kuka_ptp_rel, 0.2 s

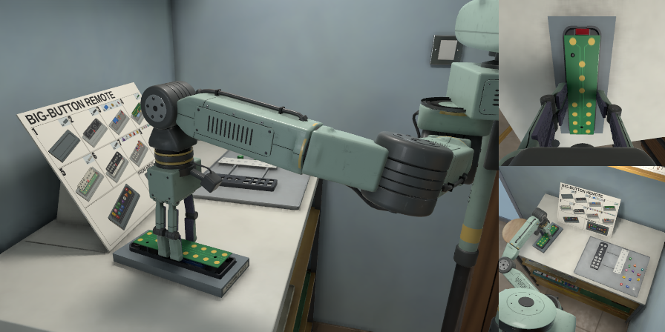R joints -74 100 81 88 -100 -99 -2, 707 268 52, -1 0 -100, -23 -97 1, 49. Torso joints 598. Camera 444 846 419, 22 -92 -34, -97 -23 0

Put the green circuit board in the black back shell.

PTP_REL {A1 0.02, A2 -0.31, A3 0.19, A4 0.16, A5 0.29, A6 0.21, A7 -0.10}
GRIP(39.3)
